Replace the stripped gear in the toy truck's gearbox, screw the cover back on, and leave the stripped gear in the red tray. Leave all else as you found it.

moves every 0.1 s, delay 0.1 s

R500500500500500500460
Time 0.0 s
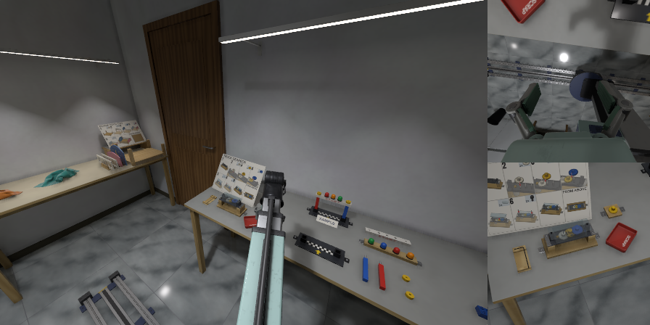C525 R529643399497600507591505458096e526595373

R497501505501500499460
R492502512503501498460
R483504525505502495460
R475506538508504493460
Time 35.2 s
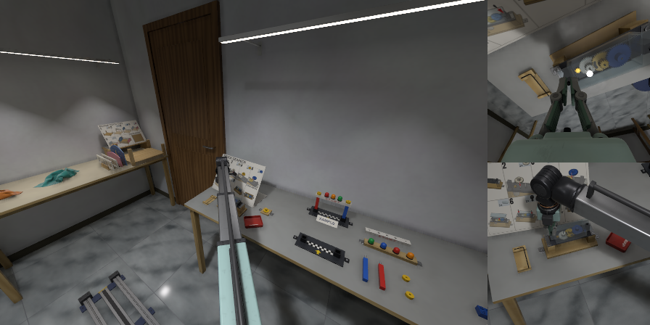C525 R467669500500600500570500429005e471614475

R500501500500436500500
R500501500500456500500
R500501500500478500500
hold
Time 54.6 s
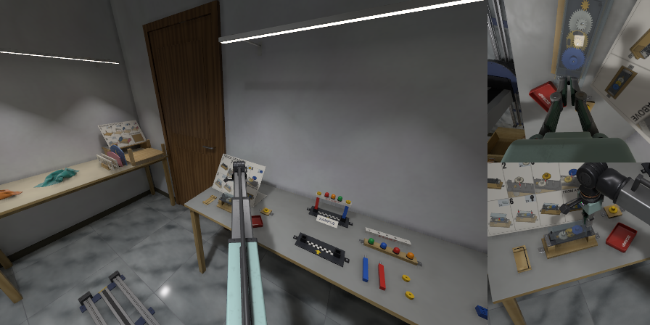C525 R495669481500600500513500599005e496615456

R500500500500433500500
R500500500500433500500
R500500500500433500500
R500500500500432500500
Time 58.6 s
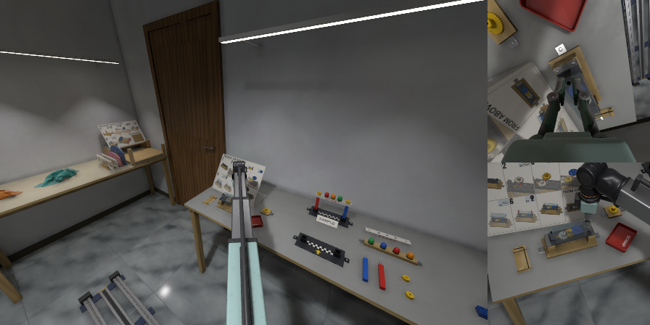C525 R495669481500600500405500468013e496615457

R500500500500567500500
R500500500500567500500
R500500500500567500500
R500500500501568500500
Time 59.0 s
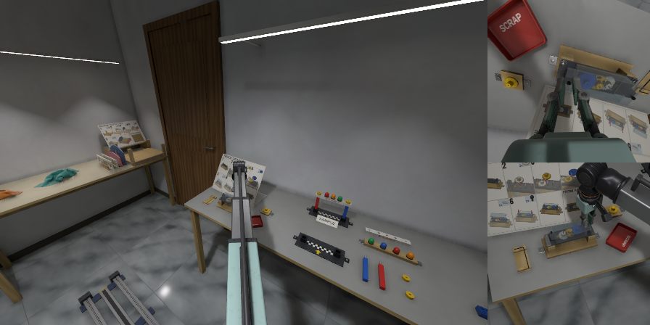C525 R495669481500600500412500548013e496615457

R500500500501568500500
R500500500500567500500
R500500500500567501500
R500500500500567501500
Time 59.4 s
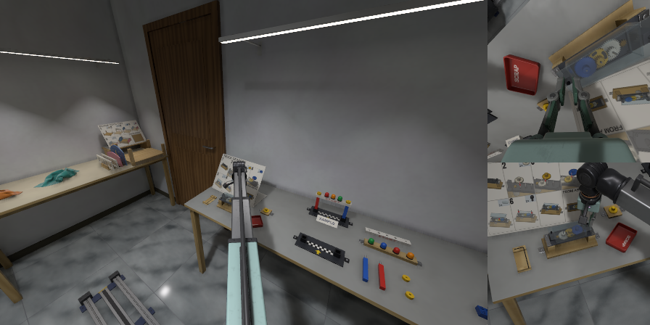C525 R495669481500600500476500597013e496615457

R500500500500568500500
R500500500500568500500
R500500500500568500500
R500500500500567500500
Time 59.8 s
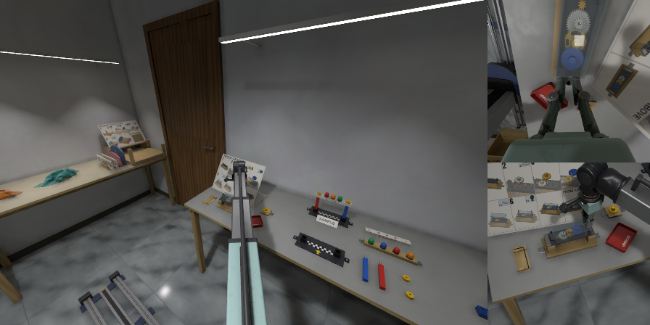C525 R495669481500600500547500588013e496615457

R500500500500563500500
R500500500500544500500
R500500500500519500487
R500500500500484500500
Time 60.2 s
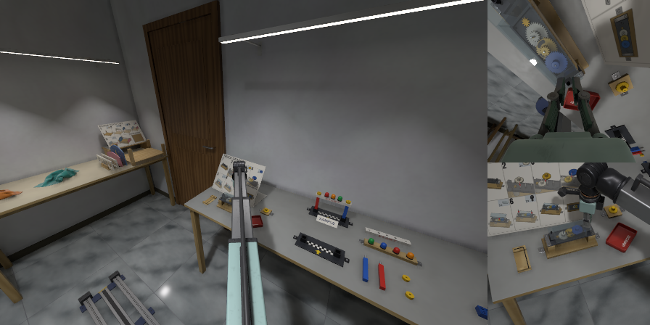C525 R495669481500600500595500530013e496615456

R500500500500456500500
R500500500500439500500
R500500500500434500500
R500500500500433500500
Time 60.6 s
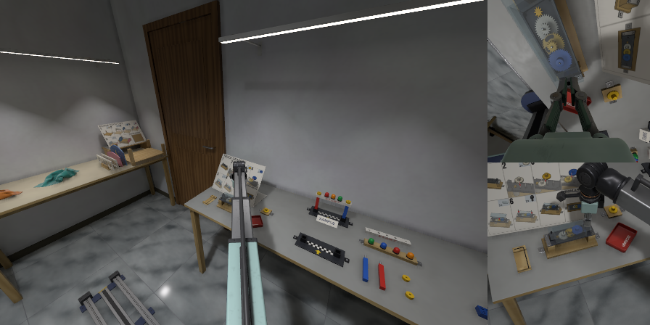C525 R495669481500600500568500573005e496615456

R500500500500433500500
R501500500500432500500
R501500500500432500500
R501500500500433500500
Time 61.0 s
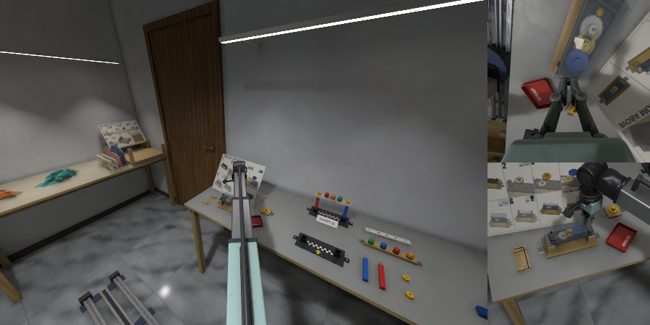C525 R495669481500600500503500600005e496615456

R501500500500433500500
R500501500500433500500
R500501500500432500500
R500501501500432499500
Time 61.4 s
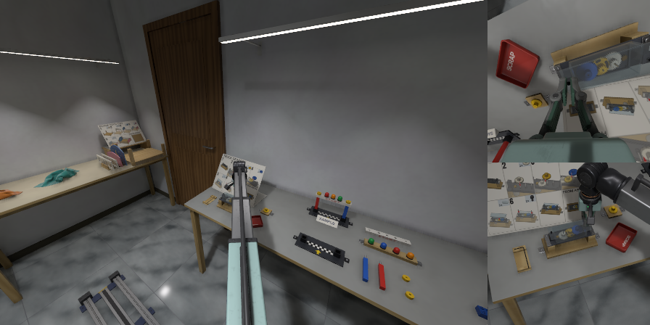C525 R495669481500600500429500570005e496615456

R500501501500432499500
R500501501500433500500
R500501501500433500500
R500501501500433500500
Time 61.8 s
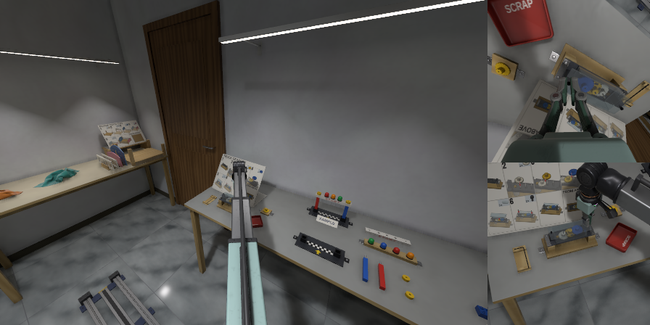C525 R495669481500600500400500494005e496615457

R500501501501432500500
R500501501501432500500
R500501501500432500500
R500501500500433500500
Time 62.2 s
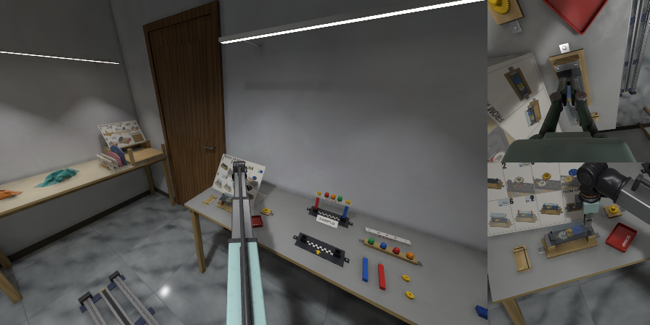C525 R495669481500600500445500416005e496615457

R500501500500433500500
R500501500500433500500
R500501500500432500500
R500501500500432500500
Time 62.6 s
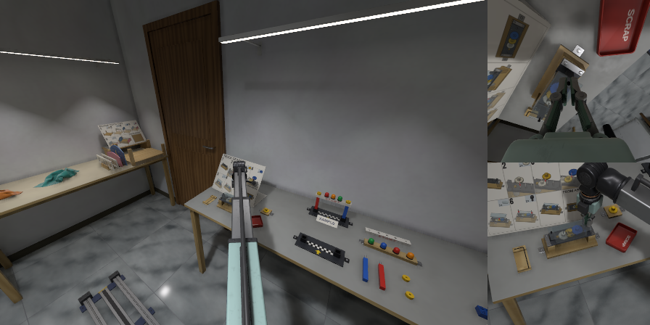C525 R495669481500600500514500401005e496615457

R500501500500432500500
R500501500500433500500
R500501500500437500500
R500501500500456500500
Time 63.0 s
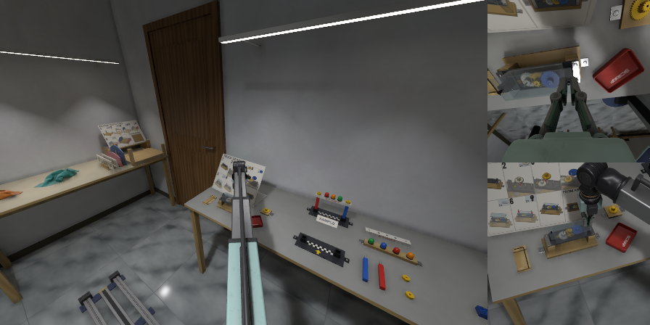C525 R495669481500600500583500444005e496615457

R500501500500477500500
hold
hold
hold
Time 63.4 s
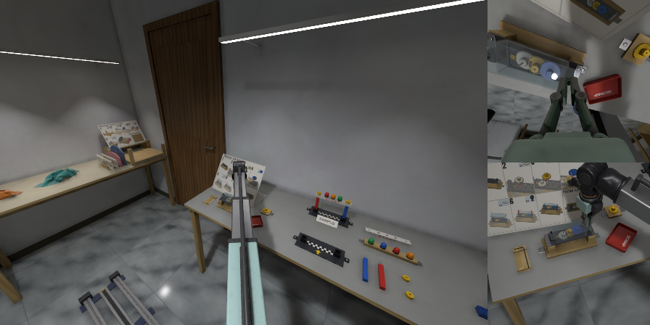C525 R495669481500600500598500480005e496615457

R500501500500523500510
R500501500500547500507
R500501500500563500500
R500501500500567500500
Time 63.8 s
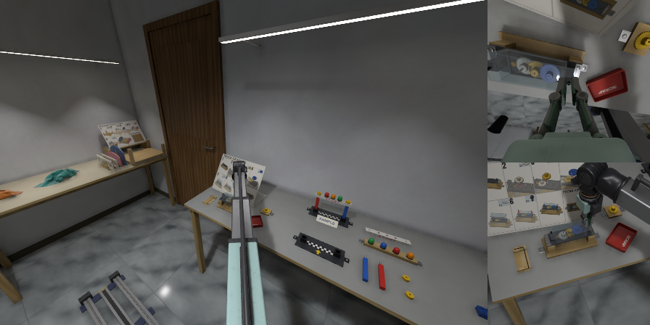C525 R495669481500600500591500458015e496615457

R500500500500568500500
R500500500500568500500
R500500500500568500500
R500500500500567500500
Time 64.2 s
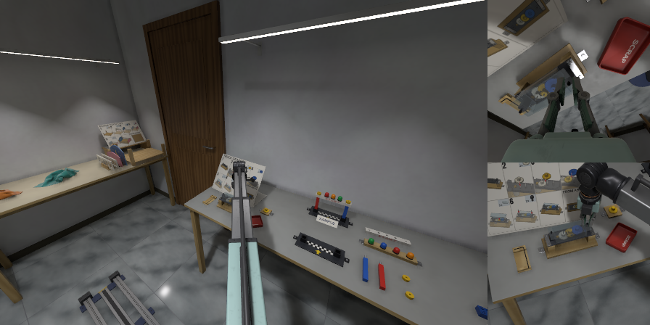C525 R495669481500600500530500405013e496615457

R500500500500567500500
R500500500500567500500
R500500500500568500500
R500500500500568500500
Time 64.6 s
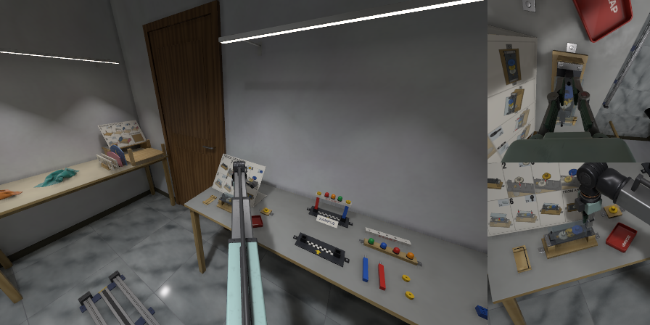C525 R495669481500600500451500413013e496615456

R500500500500568500500
R500500500500567500500
R500500500500567500500
R500500500500567500500
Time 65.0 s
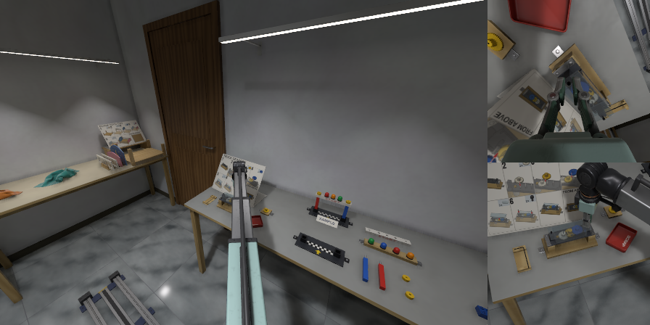C525 R495669481500600500401500488013e496615456

R500500500500567500500
R500500500500568500500
R500500500500568500500
R500500500500568500500
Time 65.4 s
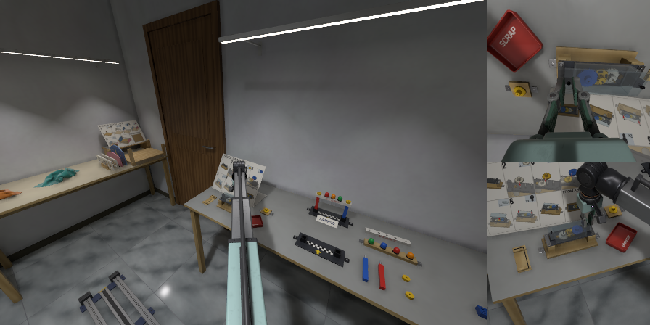C525 R495669481500600500424500565013e496615457

R500500500501567500500
R500500500501567500500
R500500500500567500500
R500500500500568501500
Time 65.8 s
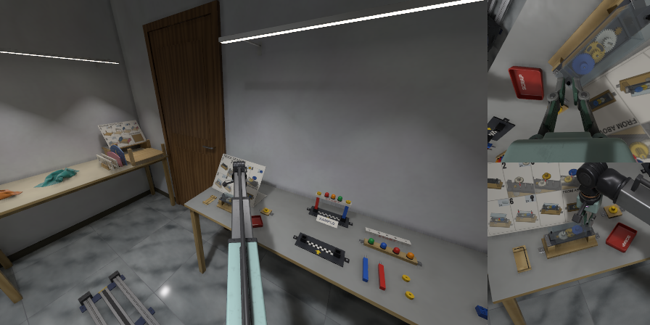C525 R495669481500600500496500600013e496615456

R500500500500568501500
R500500500500568500500
R500500500500567500500
R500500500500563500500
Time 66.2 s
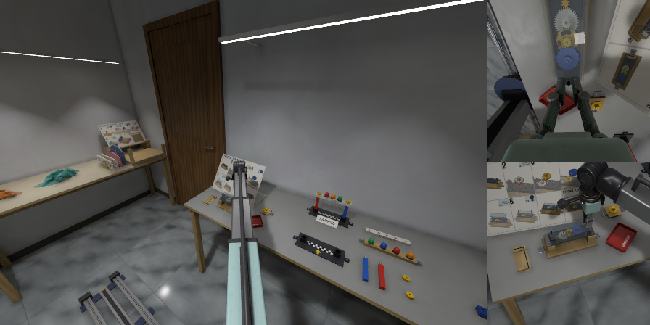C525 R495669481500600500572500570013e496615457

R500500500500544500500
R500500500500519500487
R500500500500484500500
R500500500500456500500
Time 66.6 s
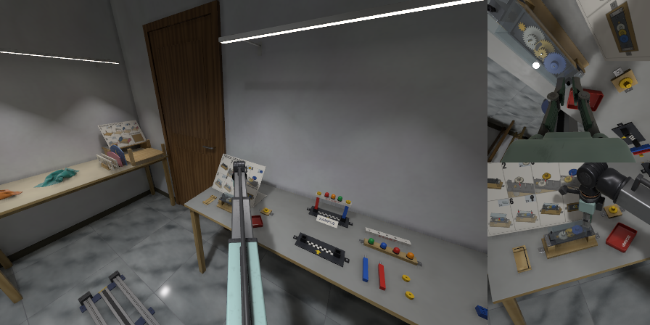C525 R495669481500600500596500529012e496615457

R500500500500439500500
R500500500500434500500
R500500500500433500500
R500500500500433500500
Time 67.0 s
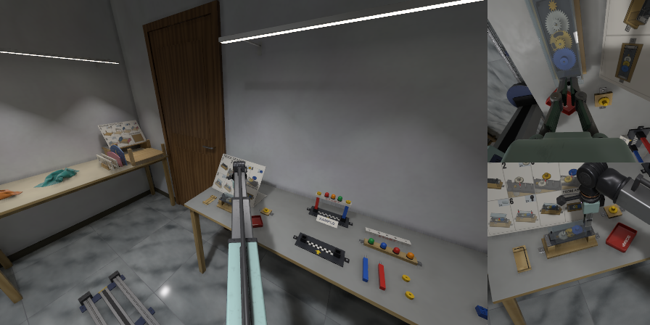C525 R495669481500600500561500580005e496615457

R500500500500432500500
R501500500500432500500
R501500500500432500500
R501500500500433500500
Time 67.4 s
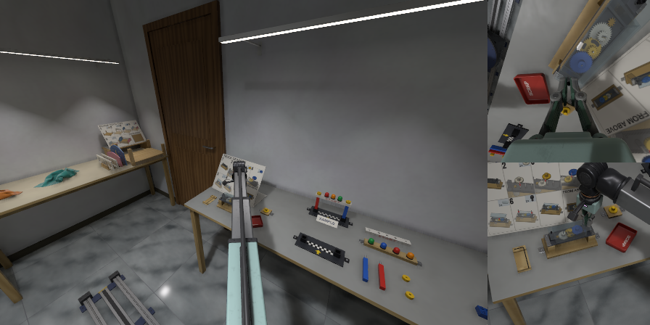C525 R495669481500600500472500596005e496615456

R500500500500433500500
R500500500500433500500
R500500500500432500500
R500500500500432500500
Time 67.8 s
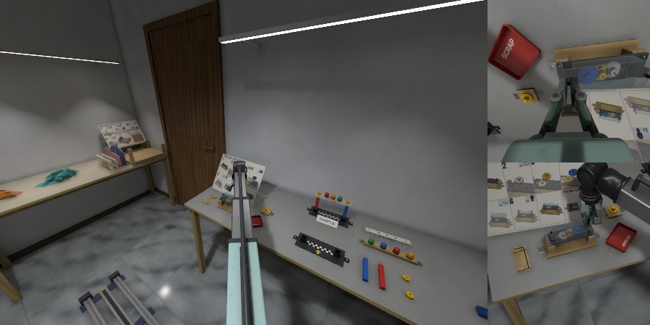C525 R495669481500600500416500554005e496615456

R500500501501432500500
R500500501501433500500
R500501501500433500500
R500501501500433499500
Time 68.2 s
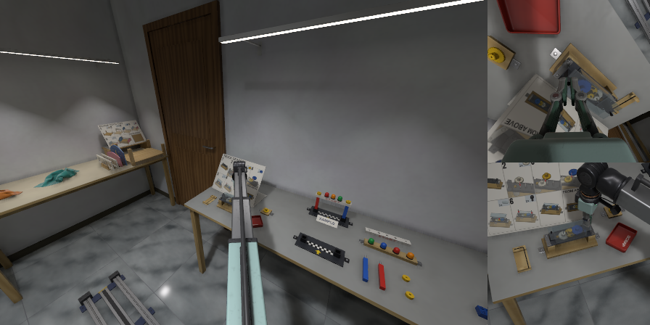C525 R495669481500600500407500464005e496615456

R500501501500432500500
R500501500501432500500
R500501500501432500500
R500501500501433500500
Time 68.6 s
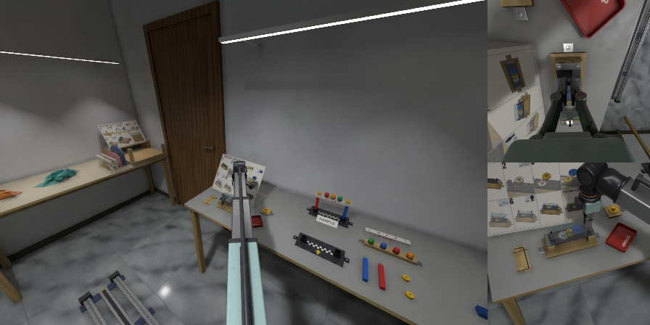C525 R495669481500600500464500407005e496615456

R500501500500433500500
R500501500500433500500
R500501500500432500500
R500501500500432500500
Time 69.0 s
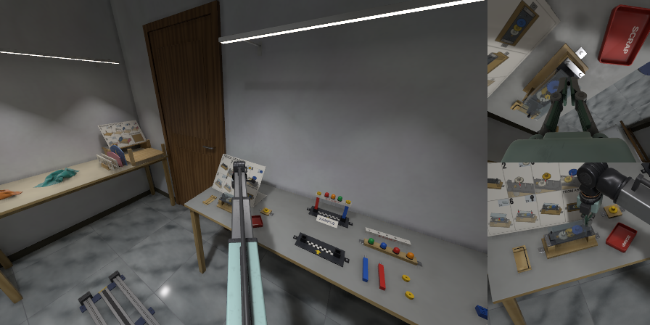C525 R495669481500600500534500406005e496615456

R500501500500432499500
R500501500500437499500
R500501500500456500500
R500501500500478500500
